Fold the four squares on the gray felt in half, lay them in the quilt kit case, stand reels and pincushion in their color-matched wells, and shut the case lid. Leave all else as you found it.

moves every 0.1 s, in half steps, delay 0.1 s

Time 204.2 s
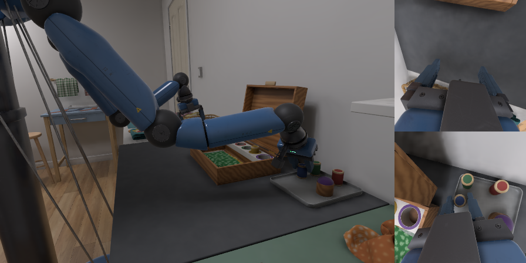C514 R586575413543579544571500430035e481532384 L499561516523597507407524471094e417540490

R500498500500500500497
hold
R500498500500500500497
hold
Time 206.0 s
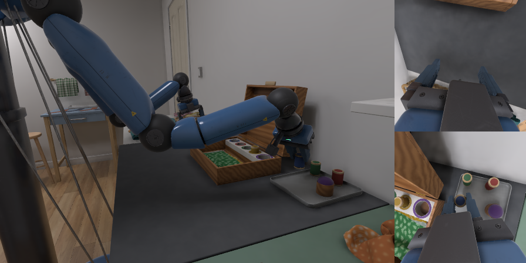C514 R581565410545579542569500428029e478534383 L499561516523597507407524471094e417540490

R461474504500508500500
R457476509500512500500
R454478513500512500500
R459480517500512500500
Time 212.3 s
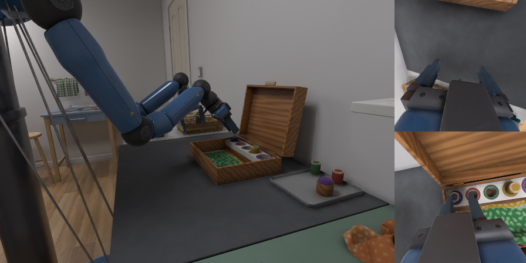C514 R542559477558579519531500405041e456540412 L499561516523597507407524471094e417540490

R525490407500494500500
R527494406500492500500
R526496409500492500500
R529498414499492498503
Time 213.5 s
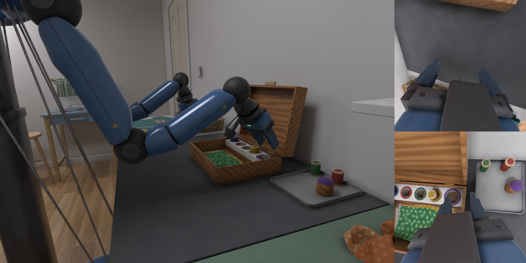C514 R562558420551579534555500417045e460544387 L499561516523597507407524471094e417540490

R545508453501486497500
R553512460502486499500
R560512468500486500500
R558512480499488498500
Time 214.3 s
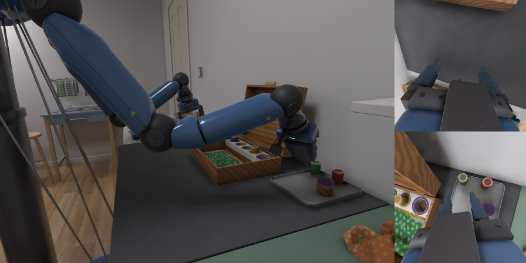C514 R584563406544578545571501429045e480533381 L499561516523597507407524471094e417540490

R538516522499496498500
R531514521500498500500
R522510515500498500500
R511504507
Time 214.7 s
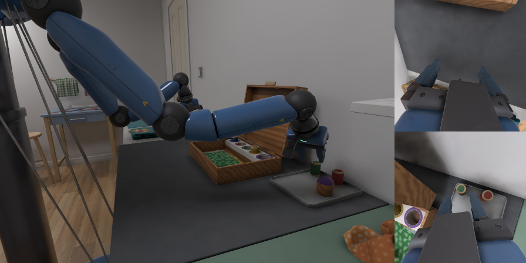C514 R593566411543578546573500432045e488527382 L499561516523597507407524471094e417540490

hold
hold
hold
R504506502
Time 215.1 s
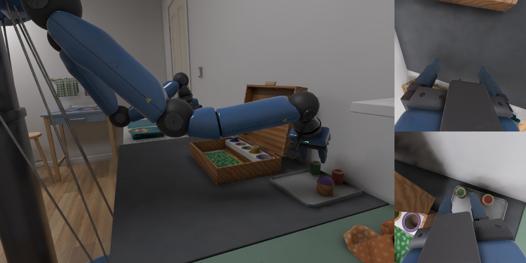C514 R594567412543578546574500432045e489525383 L499561516523597507407524471094e417540490

R508514507
R509518511
R510520513
R512518514
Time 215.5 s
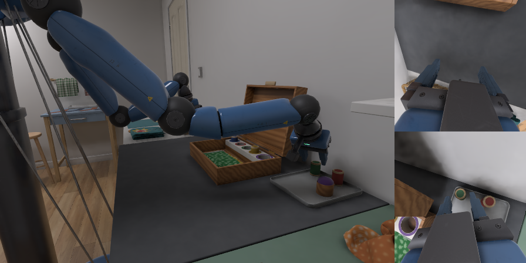C514 R596570413543578546574500432045e490524383 L499561516523597507407524471094e417540490

R511518512
R508516509
R506512506
R504506502
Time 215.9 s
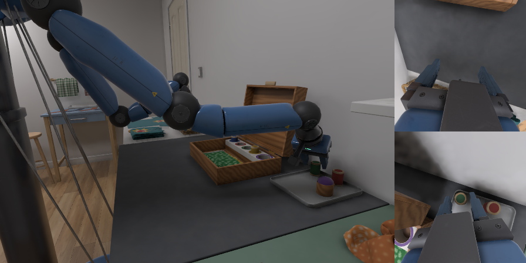C514 R598574416543578546574500432045e493521385 L499561516523597507407524471094e417540490

hold
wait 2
R500500500500500500497
hold
hold
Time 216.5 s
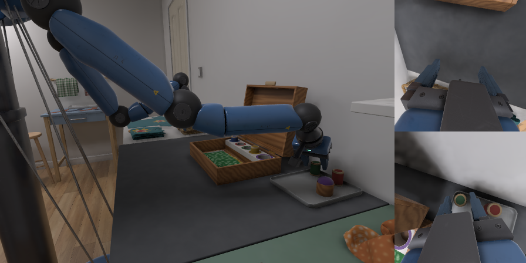C514 R599575417543578546574500432045e494520385 L499561516523597507407524471094e417540490

hold
R497498499500500500497
hold
R500500500500500500497
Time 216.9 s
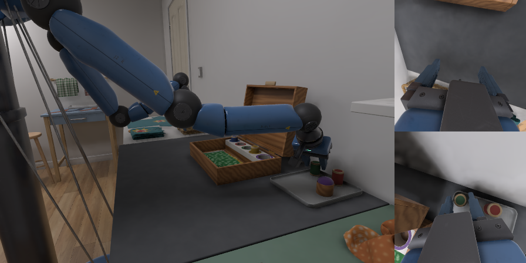C514 R598575417543578546574500432039e494520385 L499561516523597507407524471094e417540490

hold
R500498500500500500497
hold
R500500500500500500497
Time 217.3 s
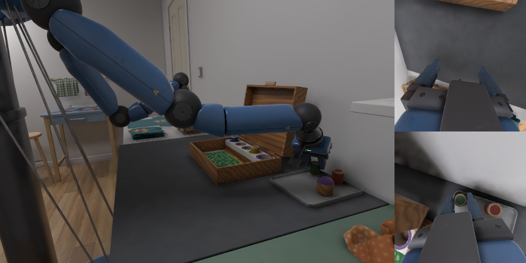C514 R599575417543578546574500432033e494520385 L499561516523597507407524471094e417540490

hold
R500498500500500500497
hold
R500498500500500500497
hold
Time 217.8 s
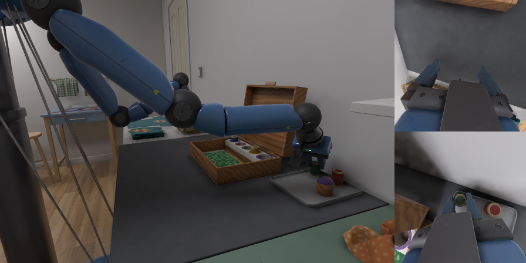C514 R599575417543578546574500432029e494520385 L499561516523597507407524471094e417540490

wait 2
R494490494
R491482489
R490476487
R489472485500502500500
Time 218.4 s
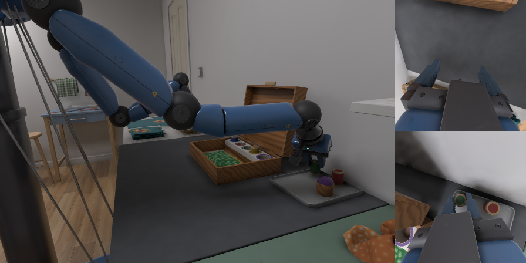C514 R598573415543578546574500432029e493521384 L499561516523597507407524471094e417540490

R487470485
R481472488500502500500
R474474487500504500500
R465478488500504500500
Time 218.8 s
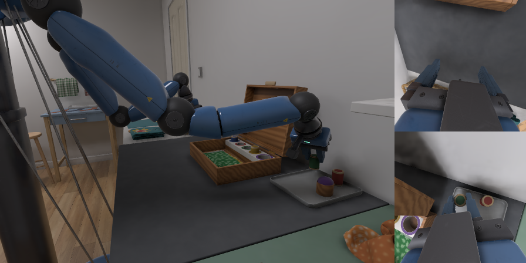C514 R595567412544578546573500431029e489525383 L499561516523597507407524471094e417540490

R457480486500506500500
R452482484500508500500
R452482484500508500500
R453482486500508500500
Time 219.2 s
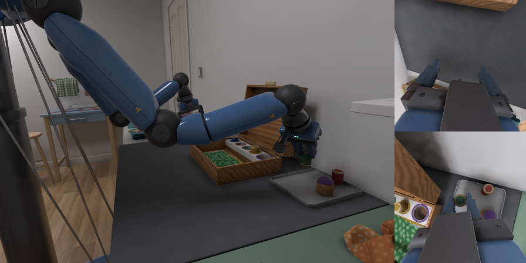C514 R586562409546578543569500428029e480533382 L499561516523597507407524471094e417540490

R450482497501510502500
R446482510501512502500
R442482527500514500500
R440484544500516500500
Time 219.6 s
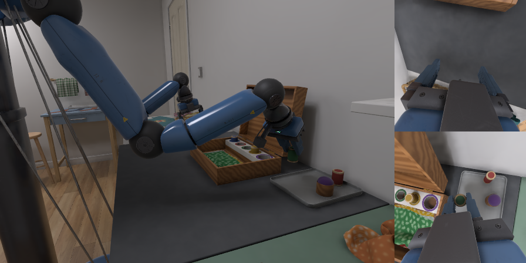C514 R574558408549578540563500422029e470539383 L499561516523597507407524471094e417540490

R446486554500516500500
R456490560500516500500
R468494565500514500500
R476498570500514500500
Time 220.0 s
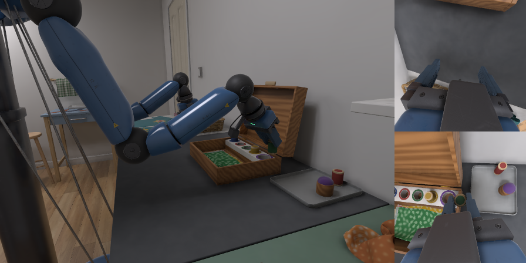C514 R562555420554578533553500415029e460544387 L499561516523597507407524471094e417540490

R475498577501516502500
R474498582501516502500
R474498580500514500500
R476498574500512500500
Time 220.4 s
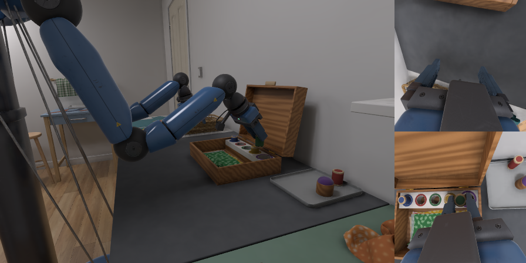C514 R557555437557578526542500409029e457544394 L499561516523597507407524471094e417540490

R481498564500510500500
R486500552500508500500
R490506538502506499500
R494512529502504499500
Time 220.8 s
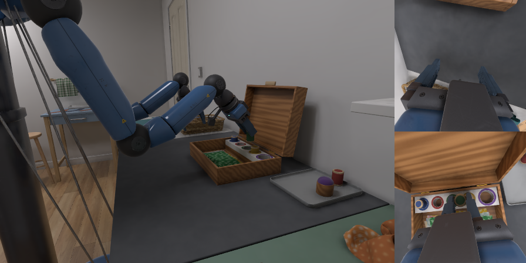C514 R553555451559578521534500406029e457543400 L499561516523597507407524471094e417540490

R498522524500504500500
R500526521
R500524516500502500500
R500520512
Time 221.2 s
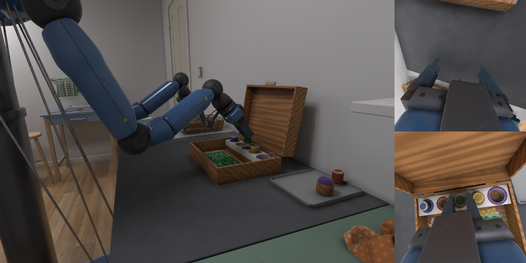C514 R552559457560578519531500405029e456542402 L499561516523597507407524471094e417540490

R500510507
hold
hold
R500502500
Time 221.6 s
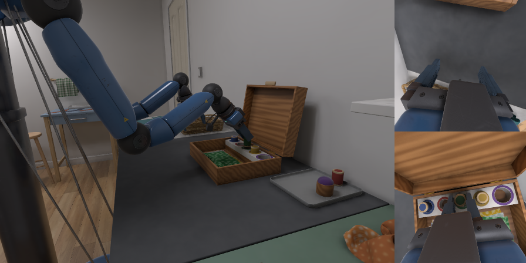C514 R552562459560578519530500405029e456542403 L499561516523597507407524471094e417540490

R500506500
R500508500
R500508500
R500508500
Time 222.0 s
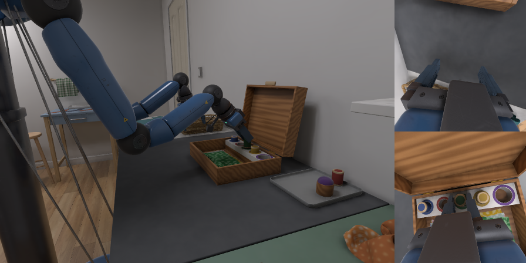C514 R552563459560578519531500405029e456543403 L499561516523597507407524471094e417540490

R497510499
R497510499
R500510500
R500510500
